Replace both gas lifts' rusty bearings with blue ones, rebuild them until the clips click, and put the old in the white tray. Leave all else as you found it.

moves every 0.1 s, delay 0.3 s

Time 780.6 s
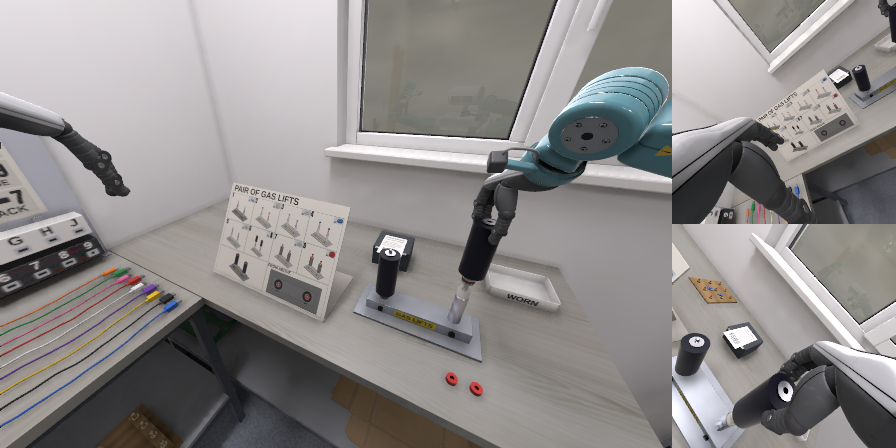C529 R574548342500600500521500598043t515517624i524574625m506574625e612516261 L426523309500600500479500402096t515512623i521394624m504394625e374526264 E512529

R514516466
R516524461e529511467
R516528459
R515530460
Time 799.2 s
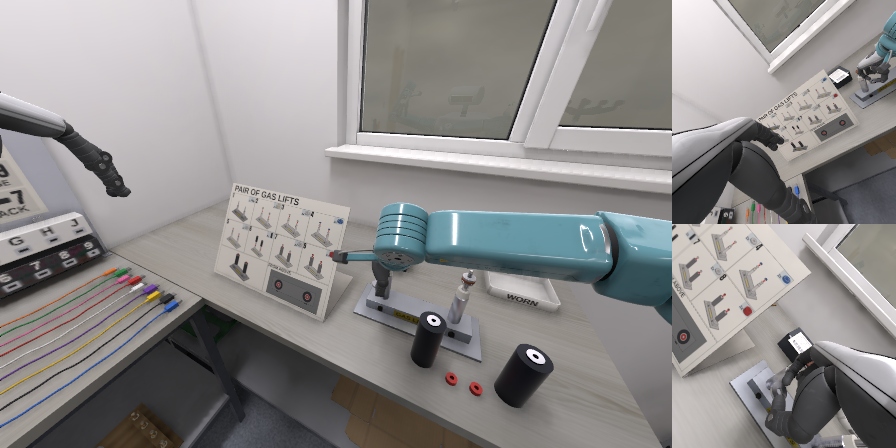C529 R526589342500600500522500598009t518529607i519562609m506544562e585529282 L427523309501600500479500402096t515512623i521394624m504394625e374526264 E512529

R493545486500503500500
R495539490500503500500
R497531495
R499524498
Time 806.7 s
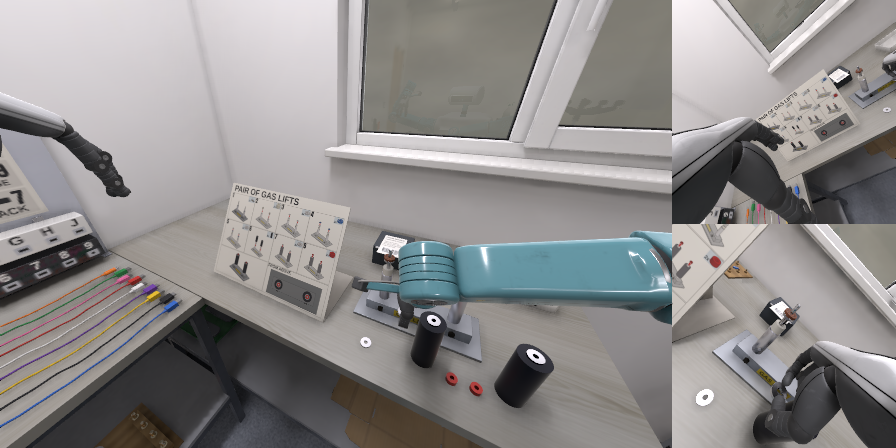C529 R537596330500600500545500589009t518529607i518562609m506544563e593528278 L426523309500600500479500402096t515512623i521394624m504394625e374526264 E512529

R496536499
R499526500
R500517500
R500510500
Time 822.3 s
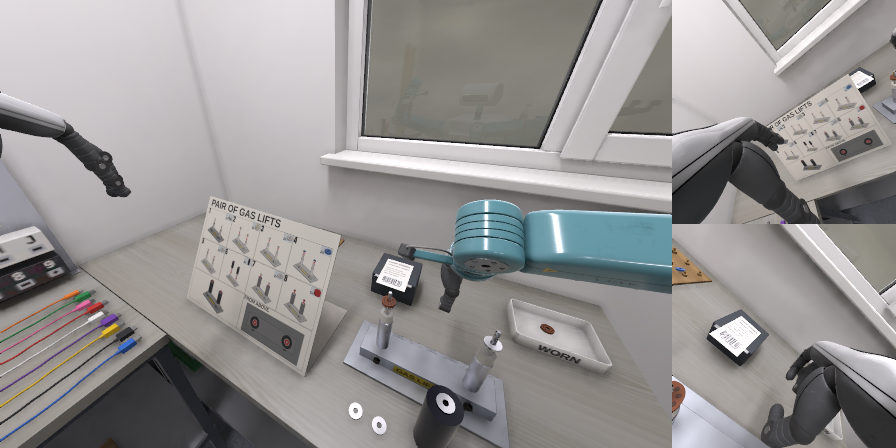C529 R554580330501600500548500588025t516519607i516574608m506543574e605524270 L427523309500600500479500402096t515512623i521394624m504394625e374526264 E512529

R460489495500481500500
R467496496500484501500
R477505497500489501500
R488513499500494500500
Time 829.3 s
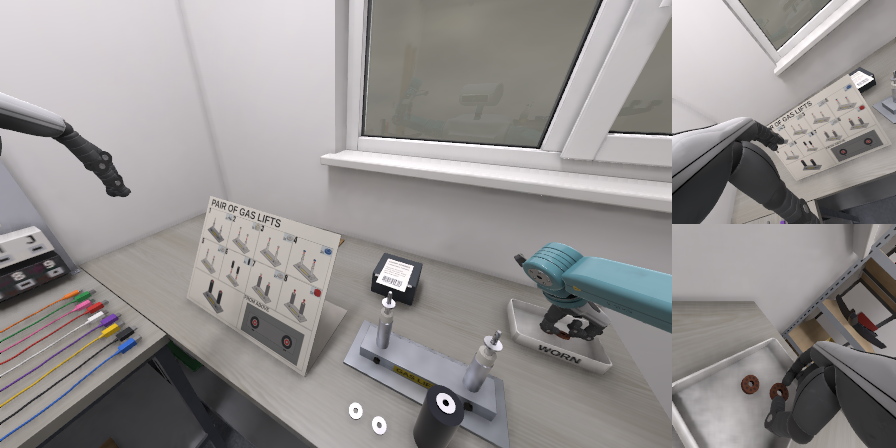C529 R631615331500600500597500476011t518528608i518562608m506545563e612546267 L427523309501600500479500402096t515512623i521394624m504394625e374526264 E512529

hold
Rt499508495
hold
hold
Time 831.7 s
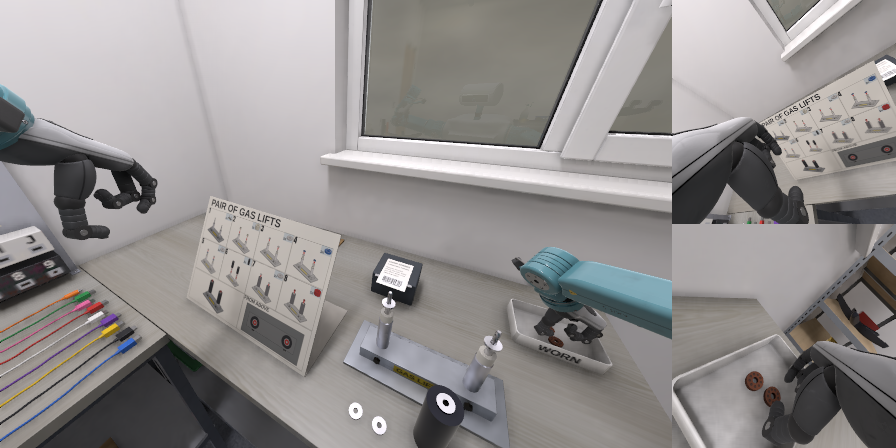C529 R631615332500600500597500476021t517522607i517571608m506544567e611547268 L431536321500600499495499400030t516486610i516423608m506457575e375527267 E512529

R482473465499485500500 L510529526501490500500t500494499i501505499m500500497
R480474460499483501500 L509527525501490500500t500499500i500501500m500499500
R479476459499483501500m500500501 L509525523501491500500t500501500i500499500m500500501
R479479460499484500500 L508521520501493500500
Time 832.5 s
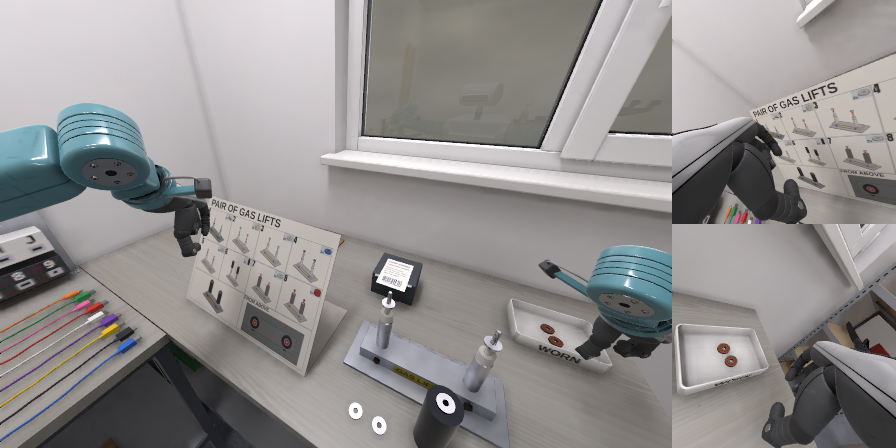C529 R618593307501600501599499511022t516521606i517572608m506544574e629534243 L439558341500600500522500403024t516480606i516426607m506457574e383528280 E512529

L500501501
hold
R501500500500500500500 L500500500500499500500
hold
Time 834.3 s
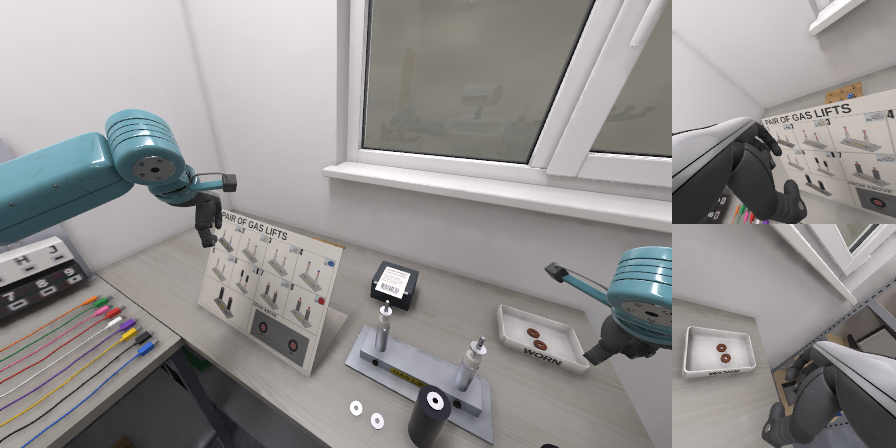C529 R616591307500600501598500521022t516521606i517572608m506544574e632540240 L441559350500600501527500404025t516481606i516425607m506457574e388536290 E512529

R500481500e497482498 L500481500e503485498
R499481500e497483499 L500480500e503486498
R500481501e497484499 L500480501e503486499
R500483500e497486499 L500483501e503488499
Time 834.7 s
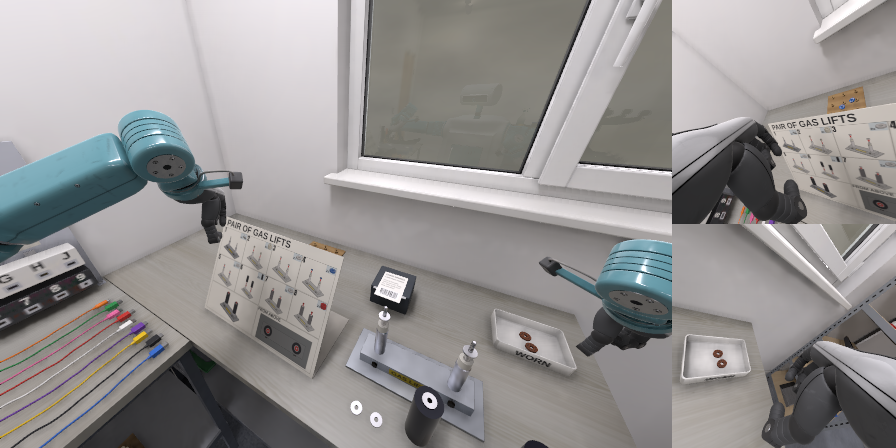C529 R617591310500600501598500521022t516521606i517572608m506544574e631542243 L442559354500600500527500404025t516481606i516425607m506457574e390538293 E512529

R500484500e497486498 L500485500e503489499
R500482500e497483498 L500482500e504487499
R500480501e497483499 L501480500e505487499
R500481501e496484499 L500481501e505488500
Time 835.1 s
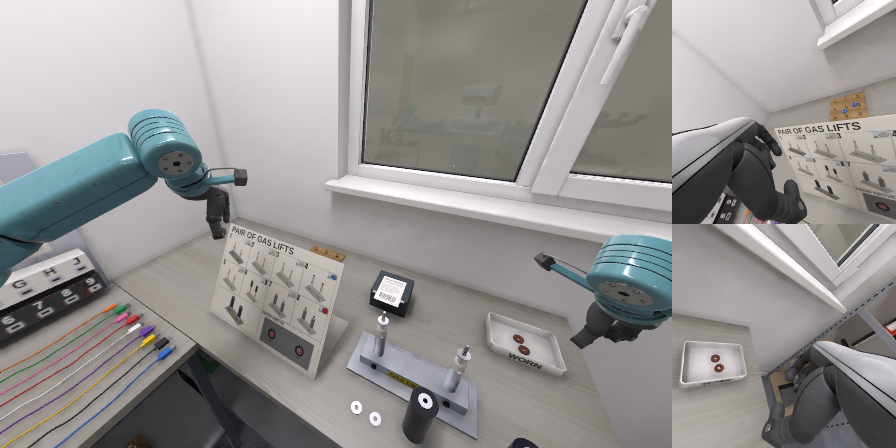C529 R617591313500600501598500521022t516521606i517572608m506544574e631543245 L443559357500600500527500404025t516481606i516425607m506457574e392540296 E512529

R500486500499500500500e496485499 L500486501e504490499
R500492500 L500492501e504497500
Le503504501
L501501501499500500500
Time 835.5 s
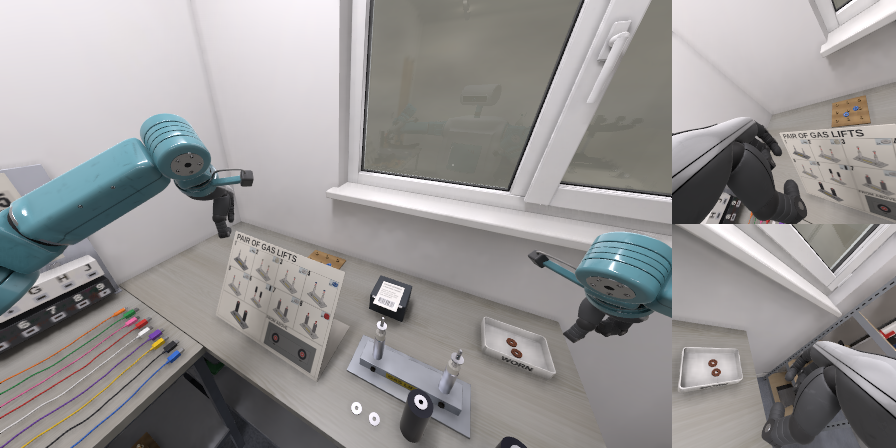C529 R618593317500600501598500521022t516521606i517572608m506544574e630545248 L443561361500600501527500404025t516481606i516425607m506457574e395544299 E512529

hold
R500499500
L499499499
hold
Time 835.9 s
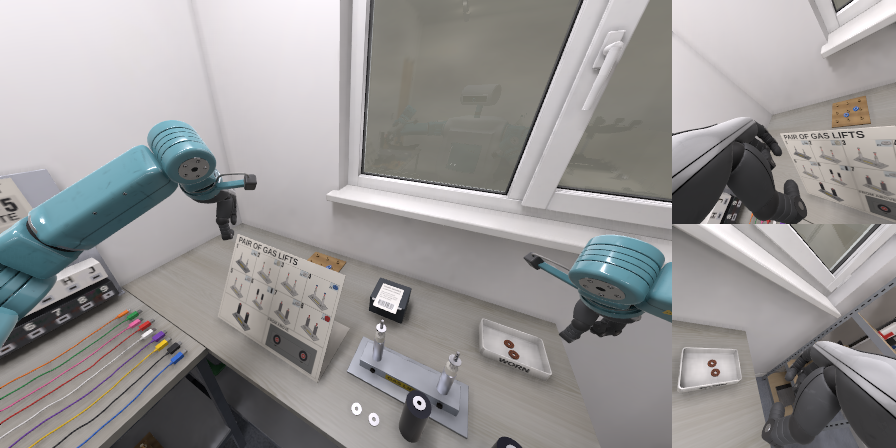C529 R618594318500600500598500521022t516521606i517572608m506544574e630545248 L444563362500600500527500404025t516481606i516425607m506457574e396547300 E512529

B499502497
B499505490
B498509480
B497514471
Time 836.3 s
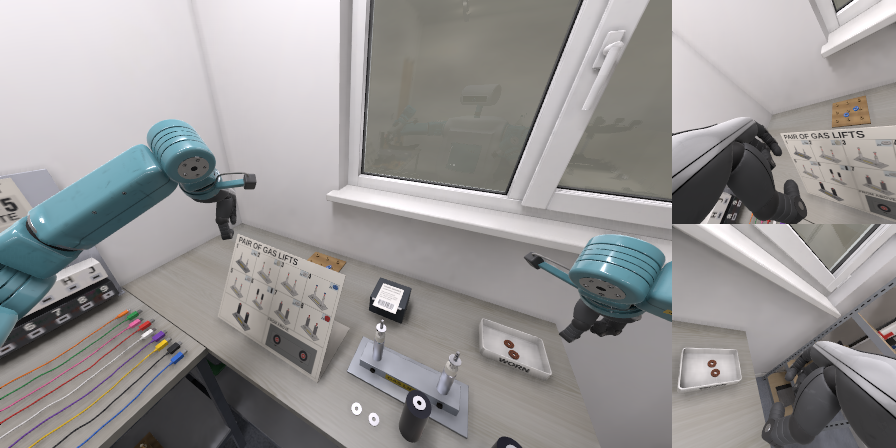C529 R618594318500600500598500521022t516521606i517572608m506544574e630545249 L444563362500600500527500404025t516481606i516425607m506457574e396547300 E512529

B497518464
B496522456
B496525449
B495528442
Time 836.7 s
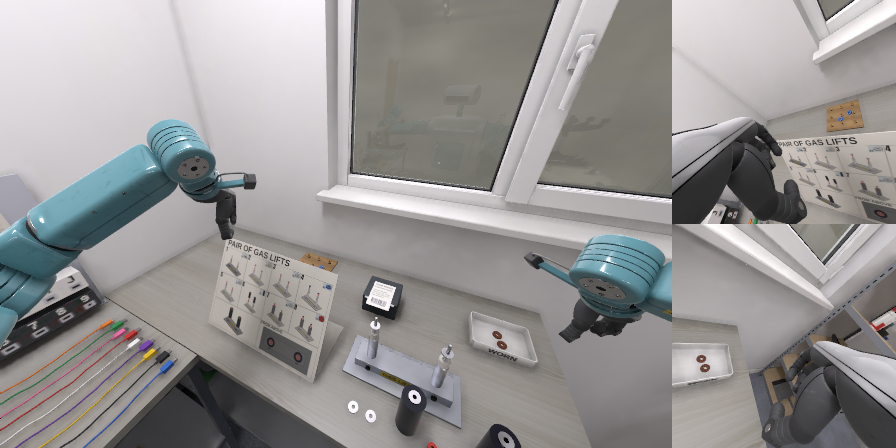C529 R618594318500600500598500521022t516521606i517572608m506544574e630545250 L444563362500600500527500404025t516481606i516425607m506457574e396547299 E512529

B495531436
B495534431
B495536427
B494537423
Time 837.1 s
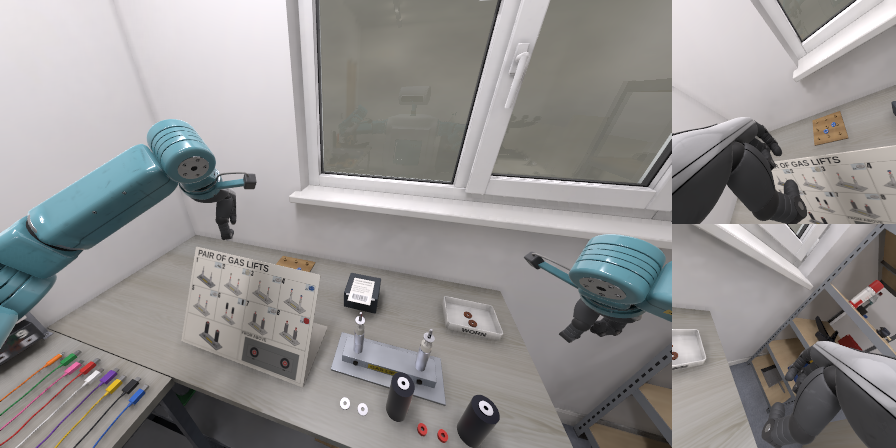C529 R618594318500600500598500521022t516521606i517572608m506544574e630545252 L444563362500600500527500404025t516481606i516425607m506457574e396547298 E512529

B494538421
B495539419
B495540418
B494540419
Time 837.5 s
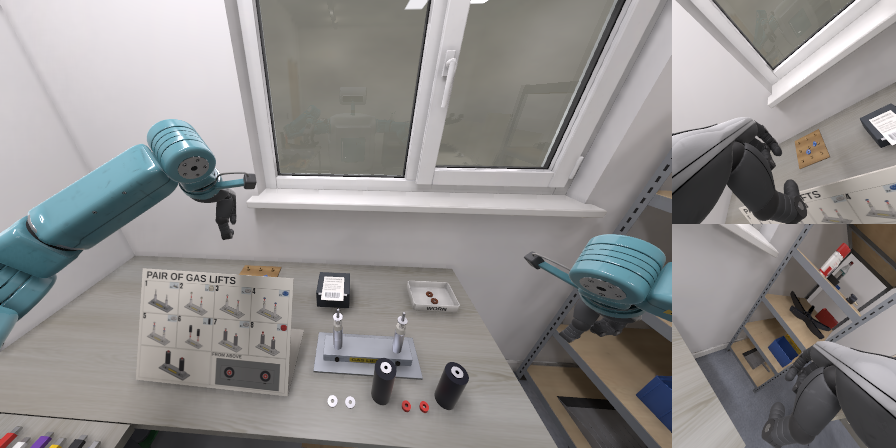C529 R618594318500600500598500521022t516521606i517572608m506544574e631545253 L444563362500600500527500404025t516481606i516425607m506457574e396547297 E512529

B494539421
B495538423
B495536425
B495534429
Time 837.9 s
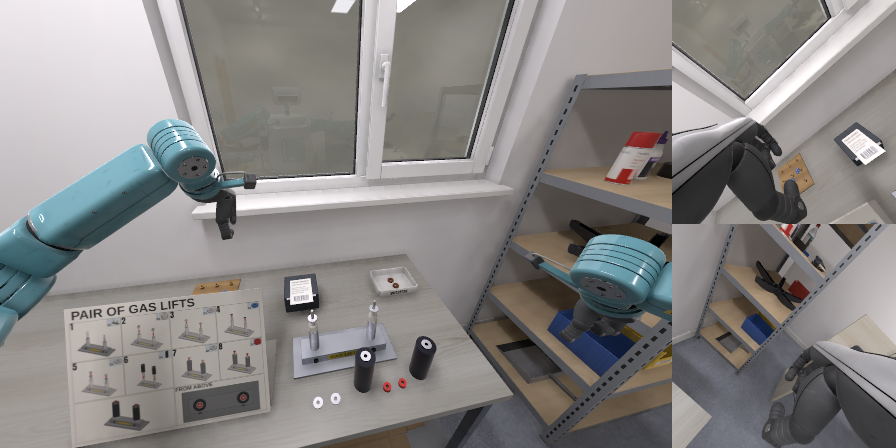C529 R618594318500600500598500521022t516521606i517572608m506544574e631545252 L444563362500600500527500404025t516481606i516425607m506457574e396547297 E512529

B495532435
B495529441
B496525447
B496522454
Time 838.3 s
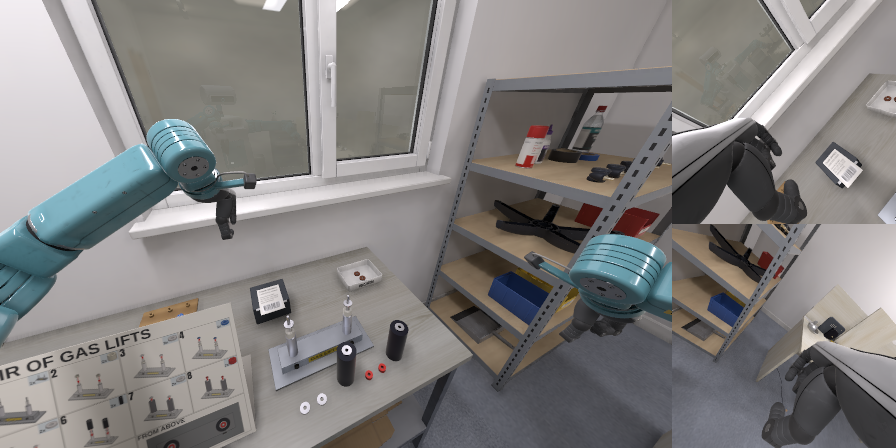C529 R618594318500600500598500521022t516521606i517572608m506544574e631545252 L444563362500600500527500404025t516481606i516425607m506457574e396547298 E512529

B497519462
B497515470
B498510478
B499506487
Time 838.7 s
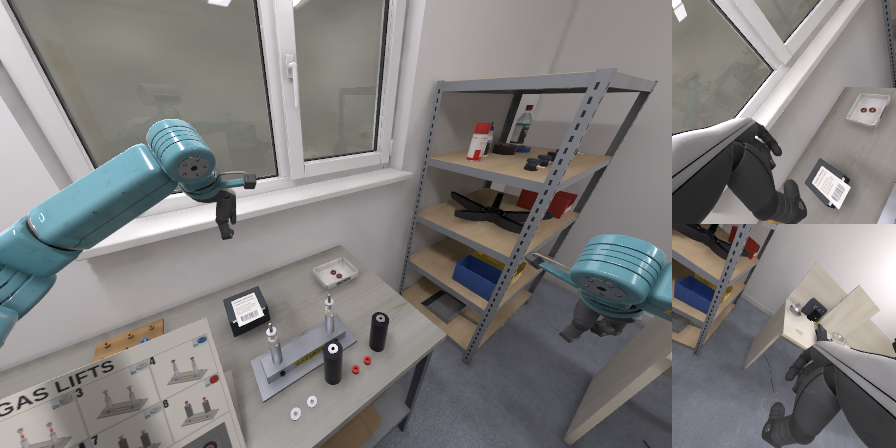C529 R618594318500600500598500521022t516521606i517572608m506544574e630545250 L444563362500600500527500404025t516481606i516425607m506457574e396547299 E512529

hold
hold
hold
hold
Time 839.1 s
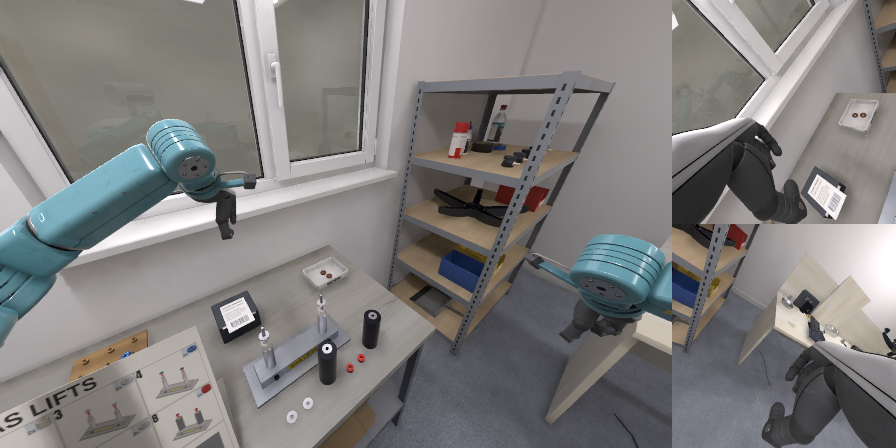C529 R618594318500600500598500521022t516521606i517572608m506544574e630545249 L444562362500600500527500404025t516481606i516425607m506457574e396547300 E512529

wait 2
E510508
E535528
E564551
E584566
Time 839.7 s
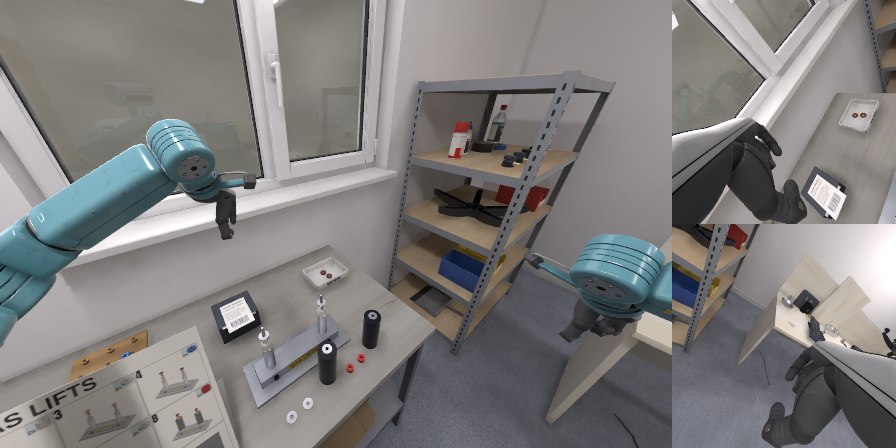C529 R618594318500600500598500521022t516521606i517572608m506544574e630545249 L444563362500600500527500404025t516481606i516425607m506457574e396547300 E512529

E582565
E558546
hold
hold
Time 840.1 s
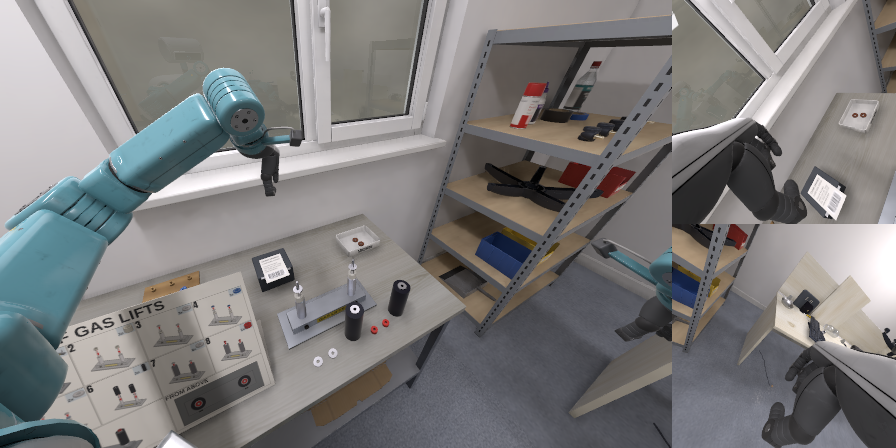C539 R635591293500600500600500500022t516521606i517572608m506544574e631542223 L474559373500600500505500400025t516481606i516425607m506457574e414543323 E524539

hold
hold
hold
hold
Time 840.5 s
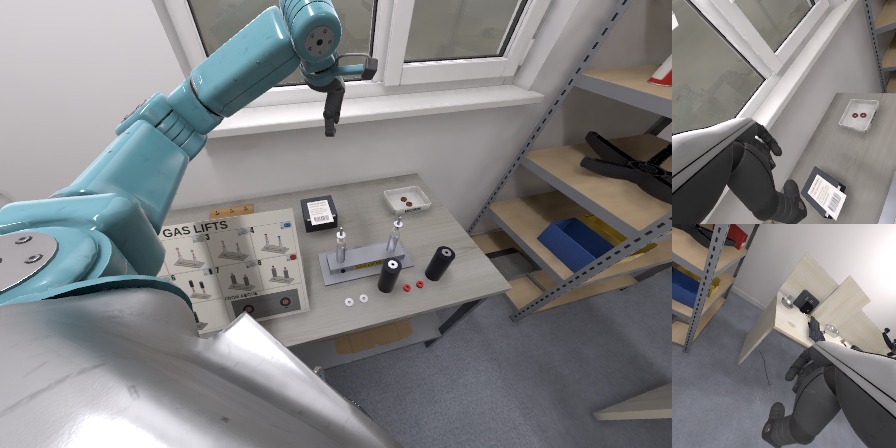C548 R644588267500600500598500480022t516521606i517572608m506544574e627539199 L502556378500600500486500401025t516481606i516425607m506457574e434540340 E536548

hold
Le496493499
Le492484498
Le490480497
Le492479497
Le494479497
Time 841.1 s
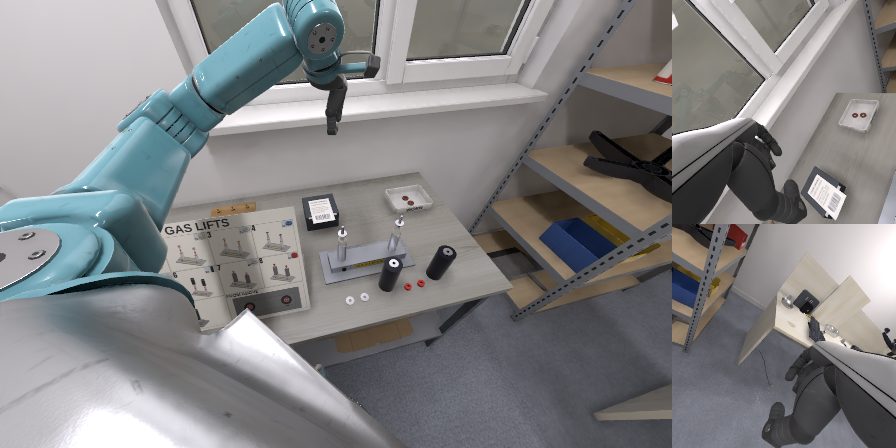C548 R644588267500600500598500479022t516521606i517572608m506544574e627539199 L503556378500600500485500401025t516481606i516425607m506457574e434539341 E536548

Le495481497
Re500499500 Le494481496
Re500499499 Le495481495
Le495482495
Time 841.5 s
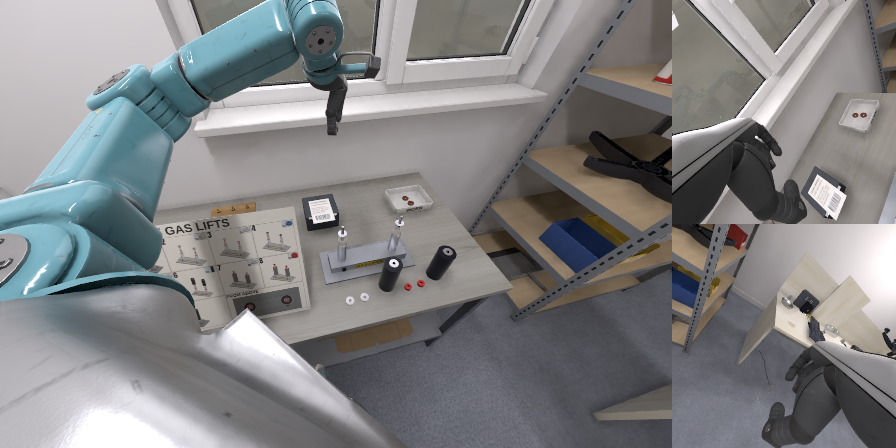C548 R644588267500600500598500479022t516521606i517572608m506544574e627539199 L503556378500600500485500401025t516481606i516425607m506457574e431531340 E536548

Le497481495
hold
Le500492498
hold
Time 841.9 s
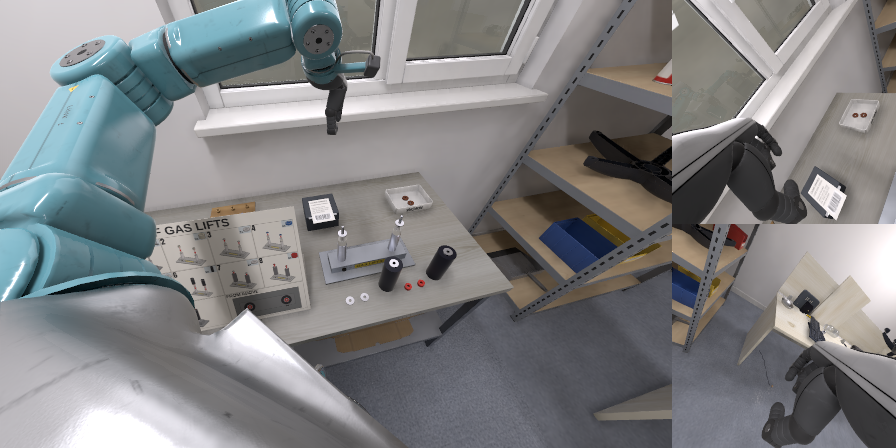C548 R644587267500600500598500479022t516521606i517572608m506544574e627538199 L503556378500600500485500401025t516481606i516425607m506457574e429523338 E536548

hold
hold
L495511502500498499500
L490524504500495498500
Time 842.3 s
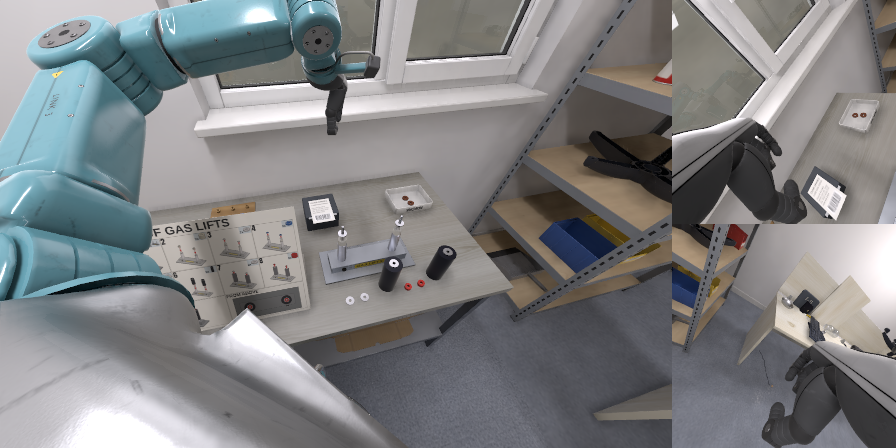C548 R645588267500600500598500479022t516521606i517572608m506544574e627539199 L503556378500600500485500401025t516481606i516425607m506457574e428519337 E536548

L484538507501491497500
L480546508501489496500
L478551509501488495500
L477552509500488495500e485518495
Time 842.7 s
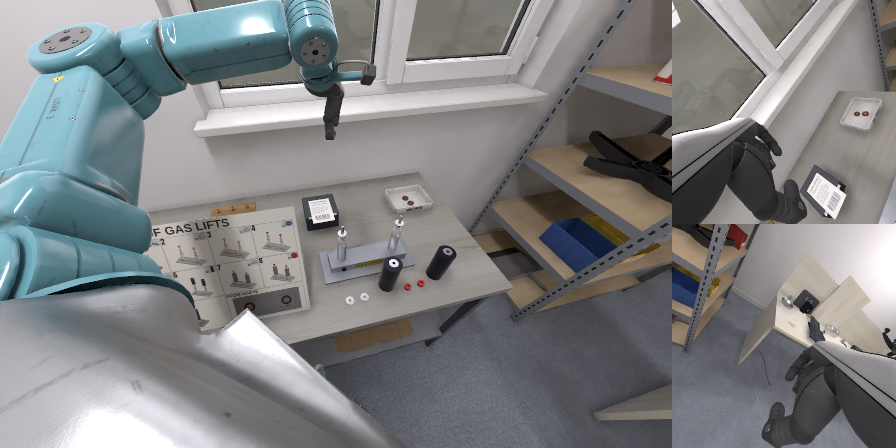C548 R644588267500600500598500479022t516521606i517572608m506544574e627539199 L501561379501600500489500401025t516481606i516425607m506457574e426521337 E536548

L477552509500488495500e487516495
L477551509500488495500e488516495
L476550510500488495500e489516495
L472548512500487495500
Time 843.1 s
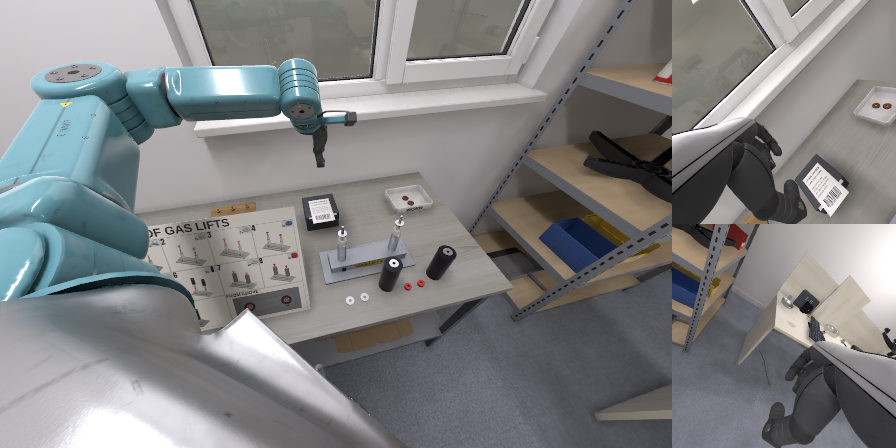C548 R645588267500600500598500479022t516521606i517572608m506544574e627539199 L493581382507600501505501400025t516481606i516425607m506457574e420530335 E536548

L467544513500487495500
L463541515500488494500
L460536516499488494500
L457534517499488495500
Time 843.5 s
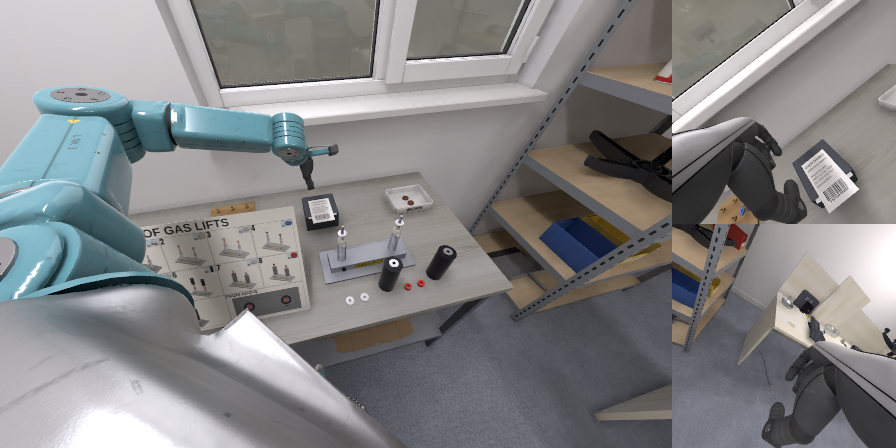C548 R644587267500600500598500479022t516521606i517572608m506544574e627538199 L482601387514599503523500403025t516481606i516425607m506457574e415536333 E536548

L456532518499488495500
L455532517499489495500
L454530516498489495500
L452528514498489495500e496503496
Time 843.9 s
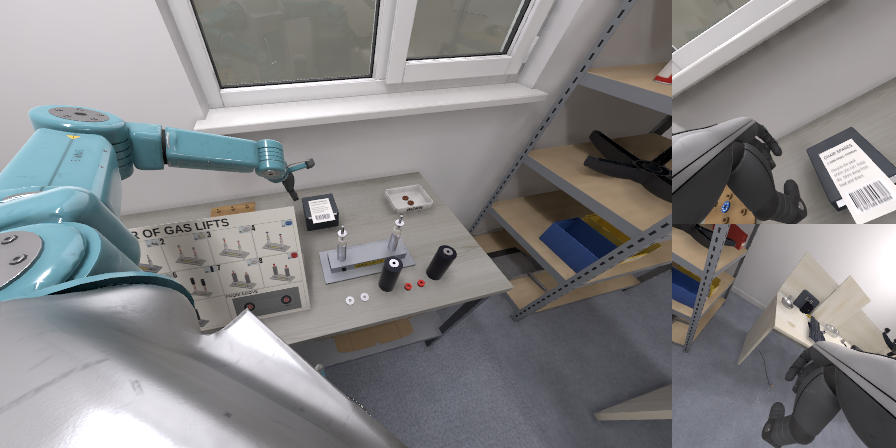C548 R644587267500600500598500479022t516521606i517572608m506544574e627538199 L466617393521598505540496408025t516481606i516425607m506457574e410541329 E536548

L451525511499490495500e497503498
L449523508499491496500
L447520505498493497500
L446518503498494497500
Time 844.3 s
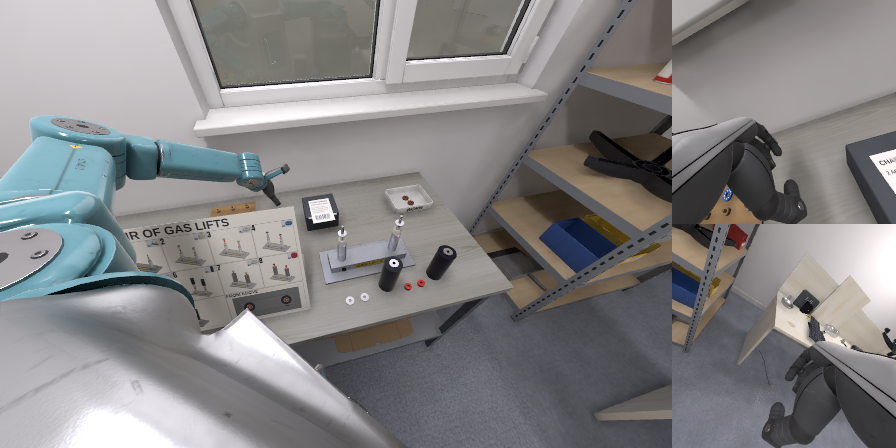C548 R644587267500600500598500479022t516521606i517572608m506544574e627538199 L447630400528596506553490416025t516481606i516425607m506457574e408543328 E536548

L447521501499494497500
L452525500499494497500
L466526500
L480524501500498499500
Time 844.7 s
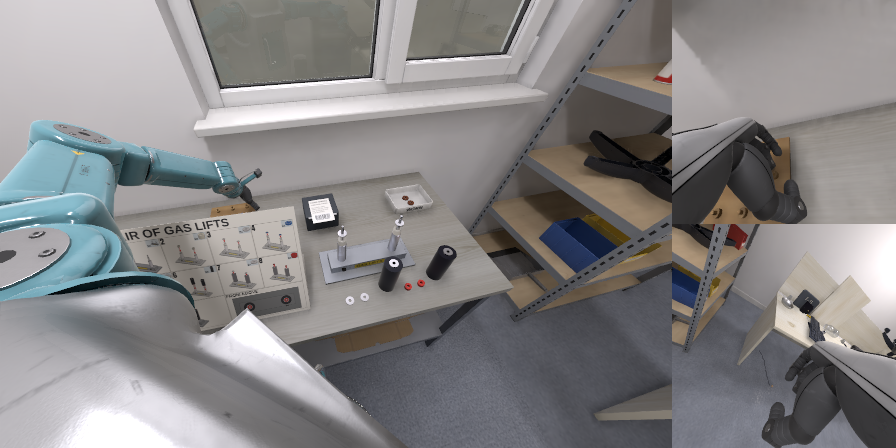C548 R644587267500600500598500479022t516521606i517572608m506544574e627538199 L426639403532594507561485423025t516481606i516425607m506457574e406545326 E536548

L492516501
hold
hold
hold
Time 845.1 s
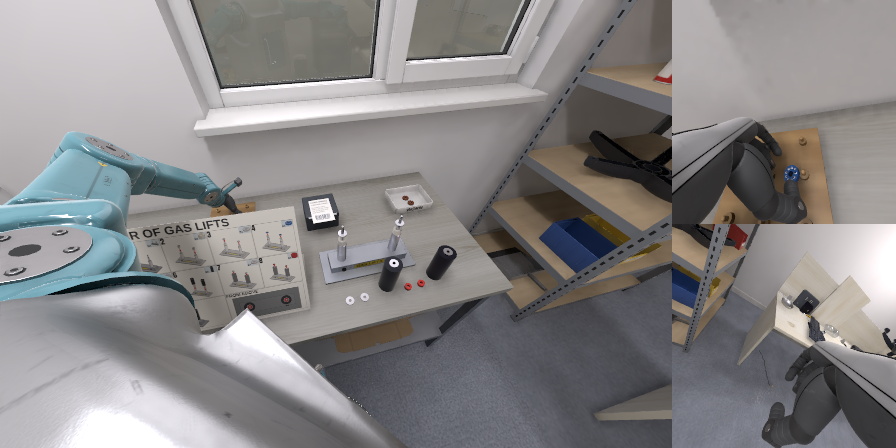C548 R644587267500600500598500479022t516521606i517572608m506544574e627538199 L411649403535593508565482426025t516481606i516425607m506457574e409551327 E536548

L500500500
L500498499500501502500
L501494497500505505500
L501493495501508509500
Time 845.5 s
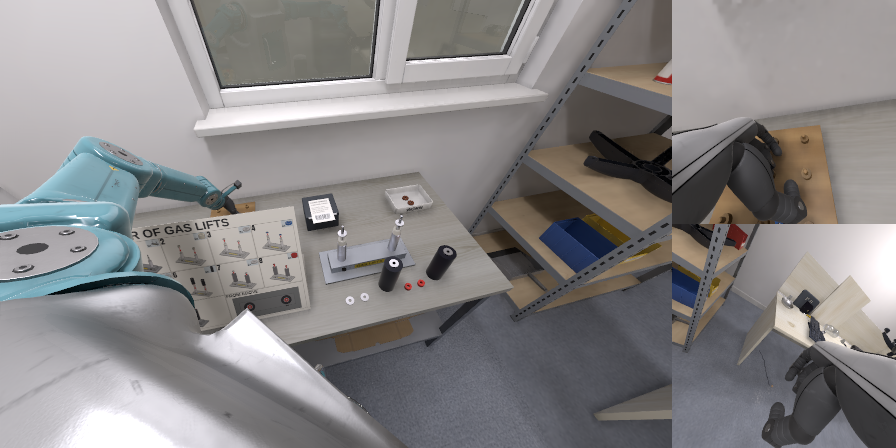C548 R644587267500600500598500479022t516521606i517572608m506544574e627538199 L410650403535593508565482427025t516481606i516425607m506457574e410552328 E536548

L502495493501511511500
L502497492501513512500
L503499492500514513500
L502500492499514513500
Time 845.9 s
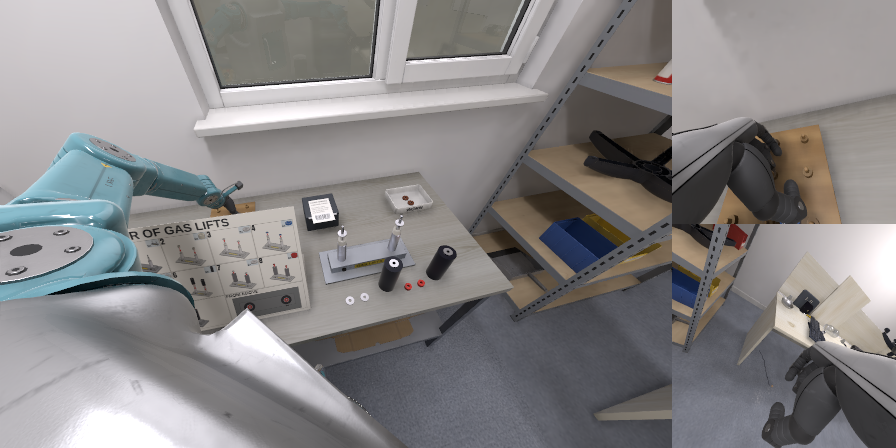C548 R644587267500600500598500479022t516521606i517572608m506544574e627538199 L410649402529595507562487423025t516481606i516425607m506457574e408550327 E536548

L502501492499514512500
L502503493499512510500
L502507494498510508500
L502508496498507506500
